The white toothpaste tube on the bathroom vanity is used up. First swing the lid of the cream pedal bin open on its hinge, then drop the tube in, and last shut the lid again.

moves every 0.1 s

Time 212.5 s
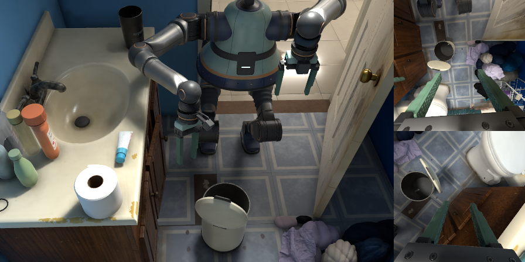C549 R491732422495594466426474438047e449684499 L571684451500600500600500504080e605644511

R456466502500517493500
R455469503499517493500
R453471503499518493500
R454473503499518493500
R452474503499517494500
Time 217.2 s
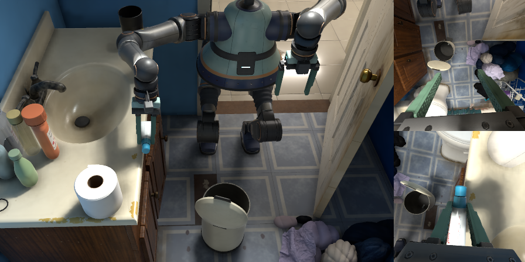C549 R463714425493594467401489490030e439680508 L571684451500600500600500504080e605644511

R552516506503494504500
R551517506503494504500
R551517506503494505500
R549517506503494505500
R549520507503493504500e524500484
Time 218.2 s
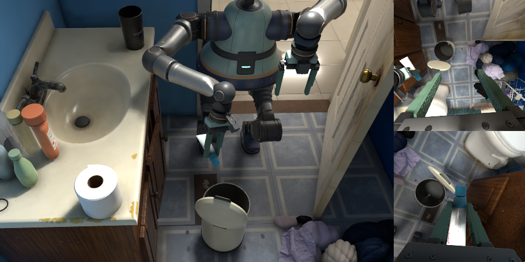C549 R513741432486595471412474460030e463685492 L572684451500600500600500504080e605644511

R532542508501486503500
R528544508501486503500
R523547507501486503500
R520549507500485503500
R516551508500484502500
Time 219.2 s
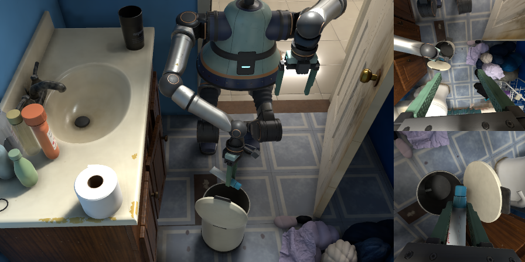C549 R533795441495594467452468418030e475710489 L572684451500600500600500504080e605644511

R509552507500485501500
R508552507500486501500
R506552506500488501500
R505553505500491501500
R503546503499494500500
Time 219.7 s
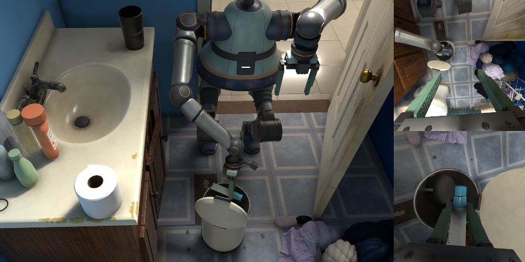C549 R536824444500594467472468410030e483725493 L571684451500600500600500504080e605644511

R502539502499497500500
R501528500500499500500
R500517500
R499507500
R500502500
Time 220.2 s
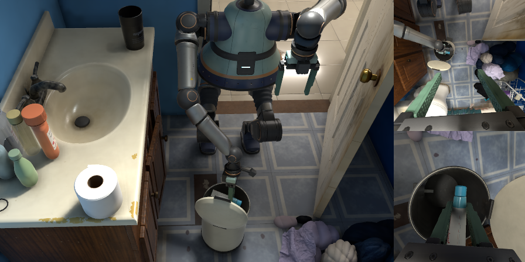C549 R536835444501594466473468409030e490734497 L571684451500600500600500504080e605644511

hold
hold
R500499500500500500524
hold
hold
hold
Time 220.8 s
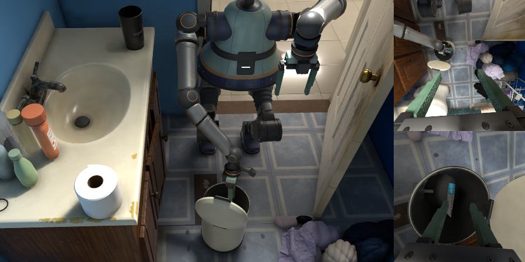C549 R537835444501594467473468409046e490734497 L571684451500600500600500504080e605644511

hold
hold
R500499500
R500491500
R500480499
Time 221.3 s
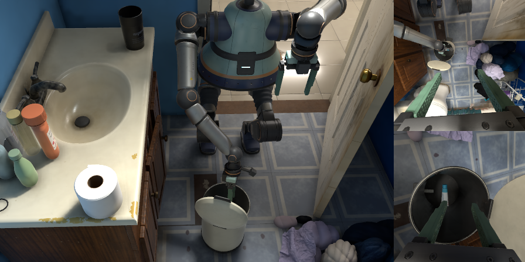C549 R536833444501594467473468409054e489733497 L571684451500600500600500504080e605644511

R499468498499500501500
R498460497499500502500
R496455494499500502500
R494451492499500503500e486468489
R493451490498500503500e487467491
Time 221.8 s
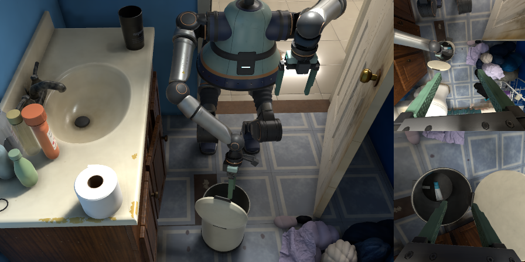C549 R535811442498593464474465410054e480719491 L571684451500600500600500504080e605644511

R493451489498500503500
R491452485498500503500
R490454482498500503500
R487458477
R486463474499501501500
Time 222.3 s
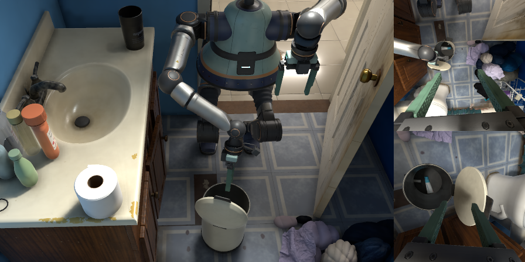C549 R529786433494592461476460411054e474704488 L571684451500600500600500504080e605644511

R486471474
R488477477500501499500
R491485482500501499500
R493491487
R497496493499501500500
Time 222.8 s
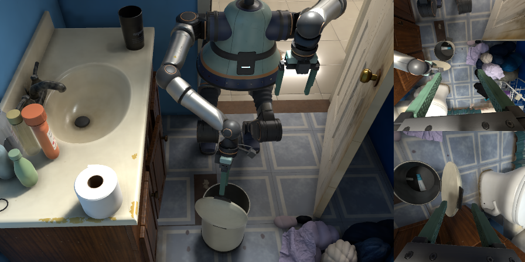C549 R523775422494592461475460412054e473700488 L571684451500600500600500504080e605644511

hold
R500500500500500500500
hold
R500500500
hold
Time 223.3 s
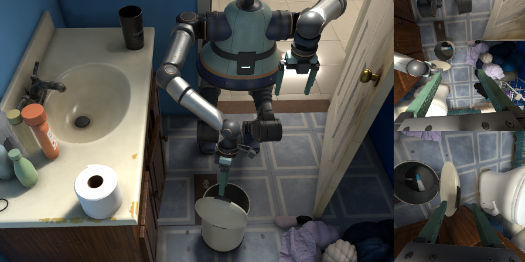C549 R523774421494592460474460412054e473700488 L571684451500600500600500504080e605644511

hold
hold
hold
hold
R499510496
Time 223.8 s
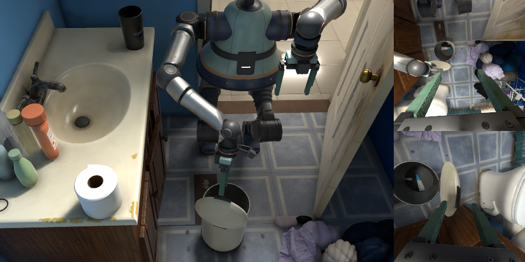C549 R523774421494591460474460412054e473700488 L571684451500600500600500504080e605644511

R498519492
R498525490
R499525492499500500478
R502517504498500500500
R505507516497500501500
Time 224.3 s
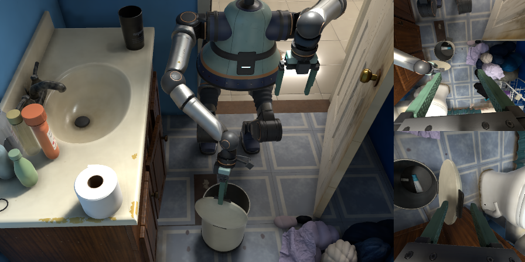C549 R523786419493591459474459413044e477706488 L571684451500600500600500504080e605644511

R507502523496500501500
R508503526496500501500
R508506529496500501500
R510509532496501502500
R510513535496501503500e506504499
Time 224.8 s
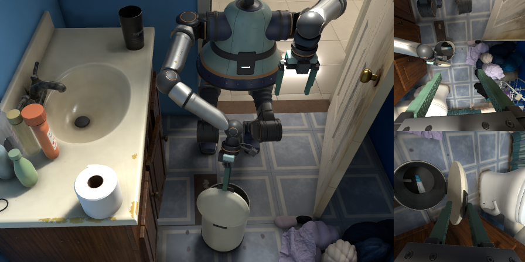C549 R527788433491587452475451416032e473706489 L571684451500600500600500504080e605644511

R511517536495501504512
R510520534495502505500
R510524533496503506521
R509527530496503506500
R508530526496503506516
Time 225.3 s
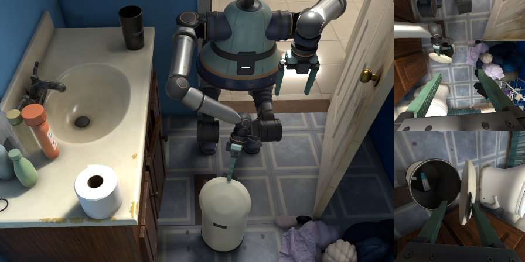C549 R533799452481581445477442422054e482714489 L571684451500600500600500504080e605644511

R507534524496504506500
R506535520496504506517
R505536517498503505500
R503535512500503504500
R502532509501503503500
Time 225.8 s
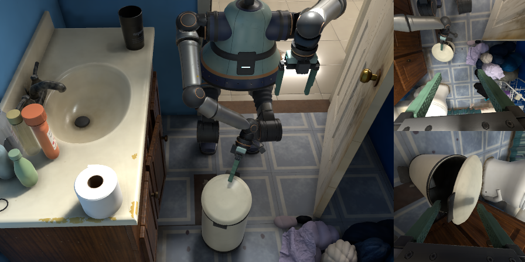C549 R536816461470576442478436427080e497730495 L571684451500600500600500504080e605644511

R503527507501502502500
R502522504
R501518503500500501500
R500515502
R500512501
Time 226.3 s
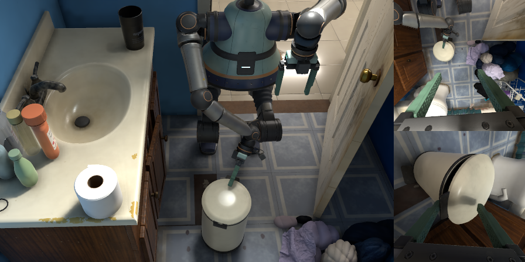C549 R537830465466575444478435427080e503738501 L571684451500600500600500504080e605644511

R500509500
R500507500
R500504500
R500503500
R500503500
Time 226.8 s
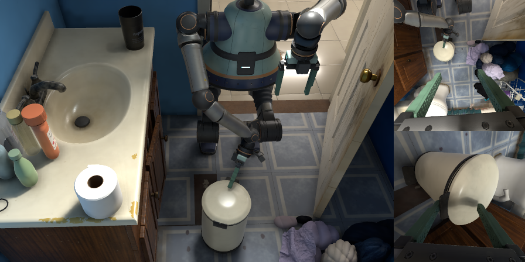C549 R537834465466575444478436427080e504740503 L571684451500600500600500504080e605644511

R500503500
R500503500
R500503500
R500503500
R500502501
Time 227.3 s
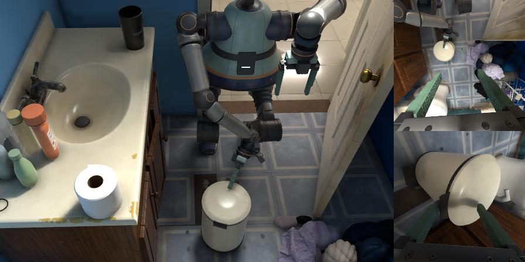C549 R537835465466575444478436427080e505741504 L571684451500600500600500504080e605644511

R501501502
R502501504
hold
hold
hold
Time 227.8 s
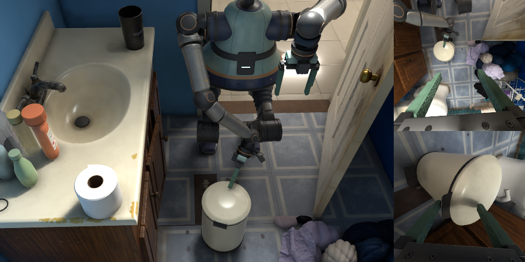C549 R537836466466575444478435427080e505741505 L571684451500600500600500504080e605644511

R503494505
R506487511
R508479514
R508472515500501500500
R506465511
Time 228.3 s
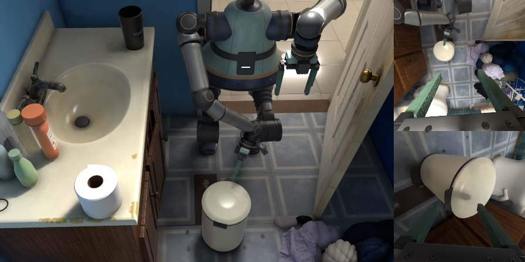C549 R541827471466575444478435427080e504738501 L571684451500600500600500504080e605644511

R503461507
R502463504
R502469502
R500480501
R500487501
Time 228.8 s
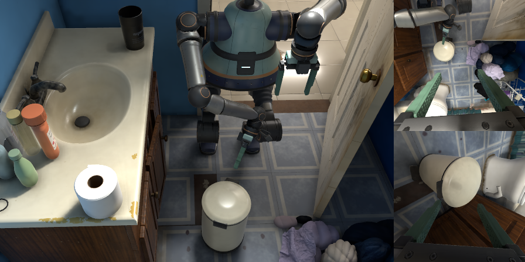C549 R542810474466576444478436427080e500729495 L571684451500600500600500504080e605644511

hold
R501498500
hold
hold
hold
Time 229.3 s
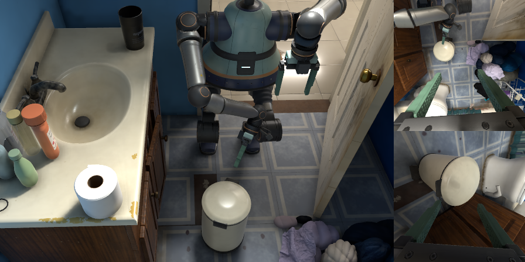C549 R542808474466575444478436427080e500728495 L571684451500600500600500504080e605644511

hold
hold
hold
hold
hold
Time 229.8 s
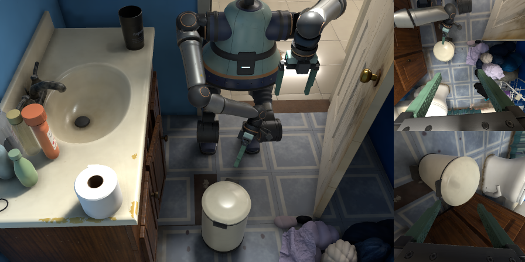C549 R542808474466575444478435427080e500728495 L571684451500600500600500504080e605644511

done
